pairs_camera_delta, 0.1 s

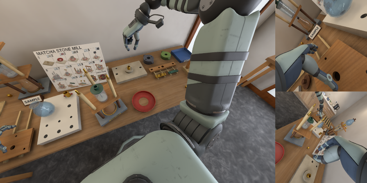R -30 -216 457, 0 54 84, -96 22 -14, 10, tips 13 23 105, 13 55 105, 5 36 62, -8 34 55. L -716 266 519, 0 54 84, 36 79 -50, 81, tips 13 27 92, 18 -106 93, 4 -104 96, -11 -103 94. Base. Head -32 57. Camera 630, 0 -54 -84

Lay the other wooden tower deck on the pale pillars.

R: position x=+0 y=+0 z=+0 rotation rx=+0.0 ry=+0.0 rz=+0.0 grip=-1 thumb thumb_x=+1 thumb_y=+0 thumb_z=+0 index index_x=+0 index_y=-1 index_z=+0 middle middle_x=+0 middle_y=+0 middle_z=+0 ring ring_x=+0 ring_y=+0 ring_z=-1 | L: position x=+1 y=+8 z=+13 rotation rx=+0.0 ry=+0.5 rz=-0.3 thumb thumb_x=+0 thumb_y=-9 thumb_z=+7 index index_x=+0 index_y=+12 index_z=+8 middle middle_x=+0 middle_y=+12 middle_z=+7 ring ring_x=+0 ring_y=+11 ring_z=+7 | base forward=+0 left=+0 turn_left=+0.0 | head pan=+0.2 tilt=+0.0
